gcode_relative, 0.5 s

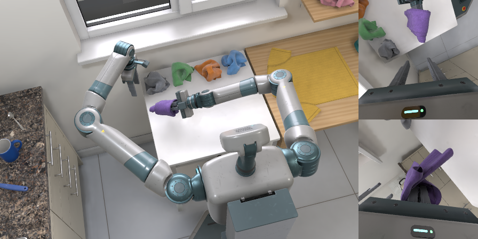R 601 250 908, 23 92 -32, -74 -5 -67, 4. L 663 329 1039, 0 0 -100, -94 33 0, 60. Base. Camera -485 254 2536, 52 -5 -85, -22 -97 -8

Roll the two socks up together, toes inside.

T1 G91 G1 X38.5 Y0.0 Z-60.5 A-5.6 B-1.4 C0.1 S4.1
T2 G91 G1 X17.6 Y-13.6 Z-62.8 A0.3 B0.1 C2.0 S60.0
